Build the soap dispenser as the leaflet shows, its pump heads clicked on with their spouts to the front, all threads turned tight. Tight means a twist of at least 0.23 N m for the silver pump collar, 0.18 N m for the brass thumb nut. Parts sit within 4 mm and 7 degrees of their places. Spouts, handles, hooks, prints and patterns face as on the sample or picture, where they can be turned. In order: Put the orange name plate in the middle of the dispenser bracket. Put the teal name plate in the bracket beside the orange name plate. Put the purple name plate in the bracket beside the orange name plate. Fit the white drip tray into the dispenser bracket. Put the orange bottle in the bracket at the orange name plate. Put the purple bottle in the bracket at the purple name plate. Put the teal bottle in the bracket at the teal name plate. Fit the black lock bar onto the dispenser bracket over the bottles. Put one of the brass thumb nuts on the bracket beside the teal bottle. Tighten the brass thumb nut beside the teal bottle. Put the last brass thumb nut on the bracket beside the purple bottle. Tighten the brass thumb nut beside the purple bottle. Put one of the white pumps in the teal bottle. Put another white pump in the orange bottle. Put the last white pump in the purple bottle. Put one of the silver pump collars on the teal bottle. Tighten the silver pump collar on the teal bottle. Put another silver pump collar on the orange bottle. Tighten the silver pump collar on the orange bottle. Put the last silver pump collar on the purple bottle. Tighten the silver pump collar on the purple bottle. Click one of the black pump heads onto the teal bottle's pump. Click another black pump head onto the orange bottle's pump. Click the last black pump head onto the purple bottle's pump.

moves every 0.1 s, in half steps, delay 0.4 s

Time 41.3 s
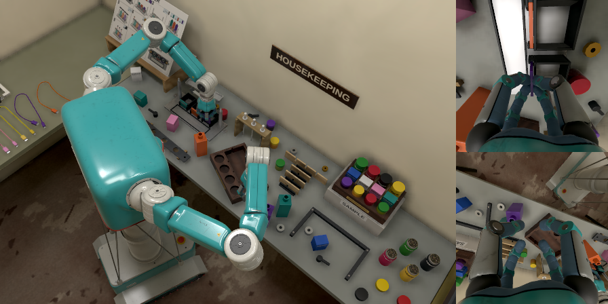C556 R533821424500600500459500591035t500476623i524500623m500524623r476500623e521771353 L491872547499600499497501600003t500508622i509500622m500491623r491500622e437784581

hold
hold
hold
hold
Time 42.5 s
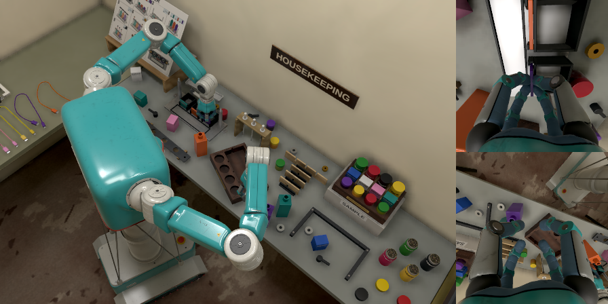C556 R533821424500600500459500591035t500476623i524500623m500524623r476500623e521771353 L490874547499600499497501600005t500509622i510500622m500491623r491500622e437784581

Lt500506501i506500501m500494500r494500501
Lt500504501i503500501m500496500r495500501
L498486498t500502501
L498472498
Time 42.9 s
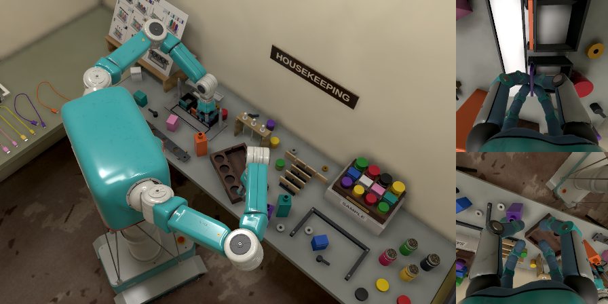C556 R533821424500600500459500591035t500476623i524500623m500524623r476500623e521771353 L491874547499600499497501600013t500513622i514500622m500487623r487500622e437784581

L500452506
L499434516r500500501
L495436548500496500500r501500500
L493454588500490500500r501500500
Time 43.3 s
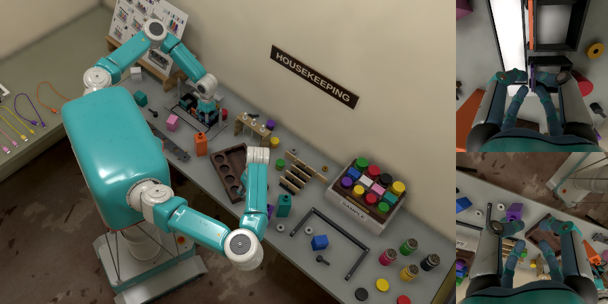C556 R533821424500600500459500591035t500476623i524500623m500524623r476500623e521771353 L491872547499600499497501600021t500517623i517500623m500483623r483500623e436783581

L494472614500488500500m500501500
L493488624500488500500
L496506618502486498500
L496524612502486498500
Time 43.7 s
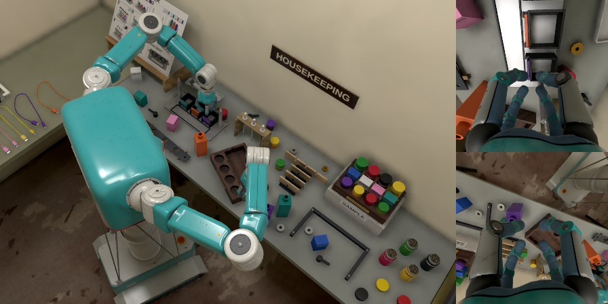C556 R533821424500600500459500591035t500476623i524500623m500524623r476500623e521771353 L490859558499600499493501600021t500517623i517500623m500483623r483500623e429777585

L495548586502490500500
L497566556
L499564526e512536497
L499546510e508524496
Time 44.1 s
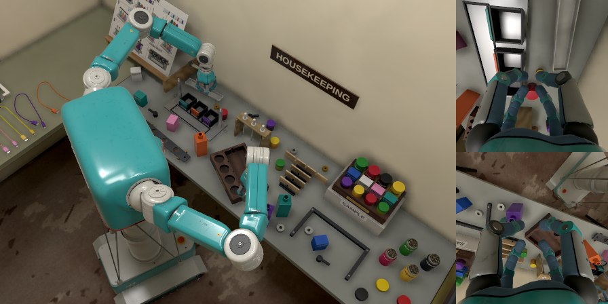C556 R533821424500600500459500591035t500476623i524500623m500524623r476500623e521771353 L489861584500600500483500599020t500517623i517500623m500484623r483500623e422780589

L498524502e504514498
L498508500e502502498
L500498498500500498500
hold
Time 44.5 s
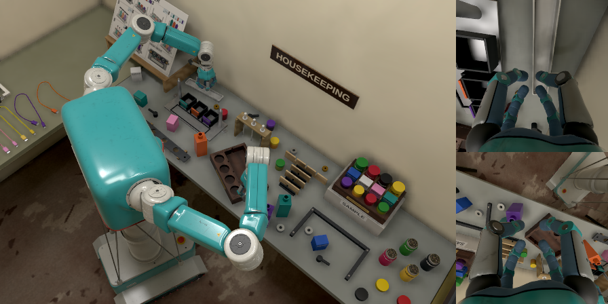C556 R533821424500600500459500591035t500476623i524500623m500524623r476500623e521771353 L489873592499600500481500598020t500517623i517500623m500484623r483500623e424787589

hold
L498510500
L496526502
L496536502
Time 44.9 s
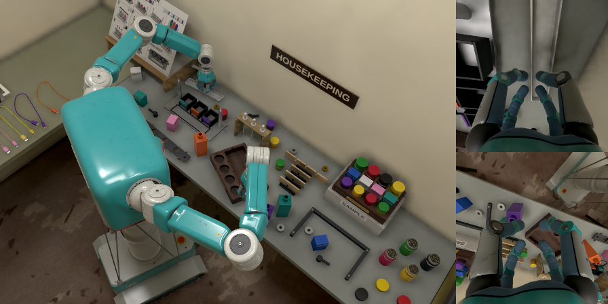C556 R533821424500600500459500591035t500476623i524500623m500524623r476500623e521771353 L489875592500600500481500598020t500517623i517500623m500484623r483500623e424788589

L500536500
L500524498
hold
L498498500500500500500
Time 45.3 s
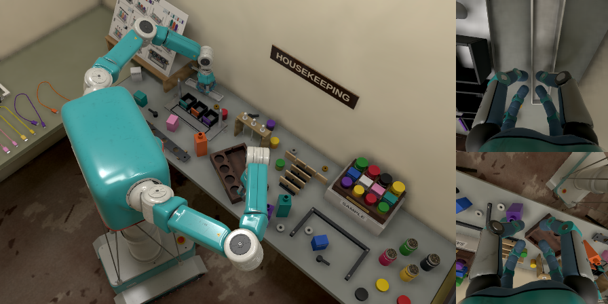C556 R533821424500600500459500591035t500476623i524500623m500524623r476500623e521771353 L489880593500600500481500598020t500517623i517500623m500484623r483500623e425791588

Lt500498500i498500500m500501500r502500500
Lt500495500i495500500m500505500r505500500
Lt500495500r505500500
L498498498t500495500i495500500m500505500r505500500
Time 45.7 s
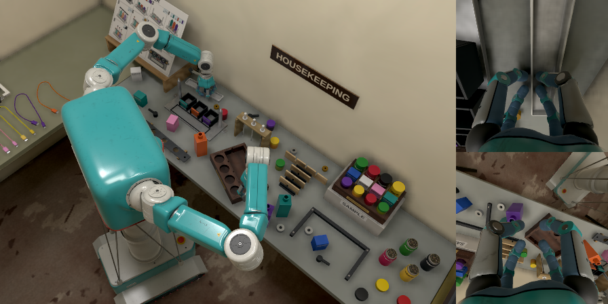C556 R533821424500600500459500591035t500476623i524500623m500524623r476500623e521771353 L489884593500600500481500598020t500517623i517500623m500484623r483500623e426793588

Lt500495500i495500500m500505500r506500500
L498498500t500495500i495500500m500505500r505500500
Lt500495500i494500500m500505500r506500500
Lt500497498i496500498m500503498r504500498
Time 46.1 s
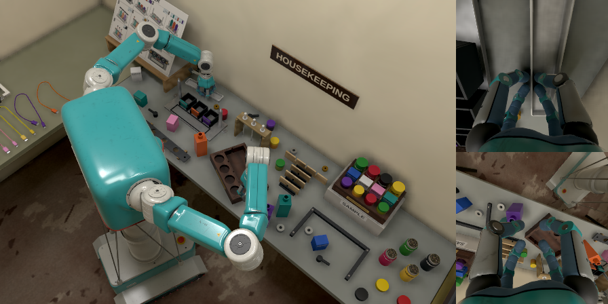C556 R533821424500600500459500591035t500476623i524500623m500524623r476500623e521771353 L489884593500600500481500598011t500512623i513500623m500488623r488500623e426793588

Lt500489492i483500489m500517489r517500489
Lt500480486i473500478m500528478r528500478
Lt500477483i468500473m500532473r532500472
Li470500475m500530475r530500474
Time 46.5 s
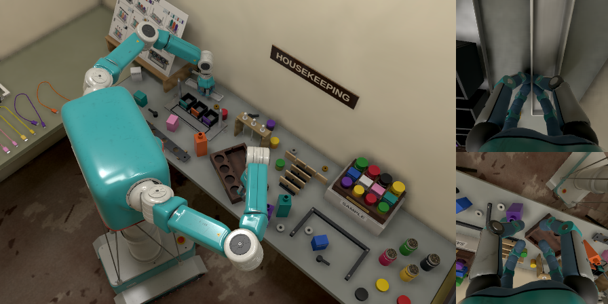C556 R533821424500600500459500591035t500476623i524500623m500524623r476500623e521771353 L489884593500600500481500598005t500509624i510500624m500490624r491500624e426793588

hold
hold
L498484498
L498468498
